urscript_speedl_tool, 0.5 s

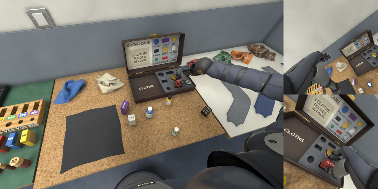R 231 546 529, -1 100 0, -24 0 97, 13, tips 15 31 124, 24 59 126, 7 60 125, -10 42 56, -22 42 51. L -47 68 382, 0 100 0, 31 0 -95, 96, tips 15 12 123, 21 -106 124, 4 -106 125, -13 -107 122, -28 -104 102. Base. Head -18 52. Camera 625, 0 79 62, 100 0 0

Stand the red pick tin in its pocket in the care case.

speedl(in_tool([0.000, 0.000, 0.020, 0.00, 0.00, 0.00]), a=5) # right
rq_move(255) # right
set_thumb([0.000, 0.000, 0.000]) # right
set_index([0.000, 0.000, 0.000]) # right
set_middle([0.000, 0.000, 0.000]) # right
set_ring([0.000, 0.000, 0.000]) # right
set_little([0.000, 0.000, 0.000]) # right
speedl(in_tool([0.000, 0.000, 0.000, 0.00, 0.00, 0.00]), a=5) # left
rq_move(0) # left
set_thumb([0.000, 0.000, 0.000]) # left
set_index([0.000, 0.000, 0.000]) # left
set_middle([0.000, 0.000, 0.000]) # left
set_ring([0.000, 0.000, 0.000]) # left
set_little([0.000, 0.000, 0.000]) # left
set_base([0.000, 0.000, 0.000])
set_head([0.00, 0.00])
